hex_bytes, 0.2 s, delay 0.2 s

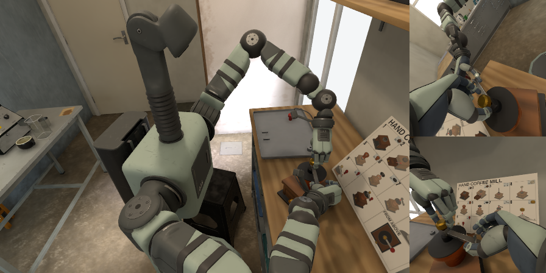R 295 594 479, 9 53 84, 100 -2 -10, 30, tips 13 18 104, 18 61 105, 3 61 105, -10 61 102. L 298 569 551, 0 100 1, 21 0 98, 21, tips 12 -16 104, 13 -62 105, 5 -36 62, -9 -34 55. Base. Camera 780, -7 61 79, 99 12 0

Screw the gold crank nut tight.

8008008008008008009F08008008008008008008008008008008008008048367FC81A81081CBD1800800800800800800800800800800800800800800800
